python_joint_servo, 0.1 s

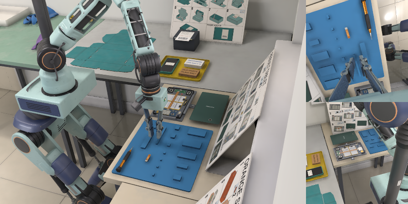R joints -38 48 -64 112 53 57 38, 474 -73 834, 0 0 -100, -100 0 0, 18. Torso joints 282. Base. Camera 889 -959 1642, -35 75 -57, 93 37 -8
arm.servo_j([-0.668, 0.830, -1.118, 1.949, 0.916, 0.996, 0.669])
arm.gripper.move(0.018)
torso.move(0.282)
base.move(0.000, 0.000, 0.000)

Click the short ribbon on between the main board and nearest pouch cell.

arm.servo_j([-0.535, 0.857, -1.096, 1.898, 0.920, 1.004, 0.583])
torso.move(0.283)
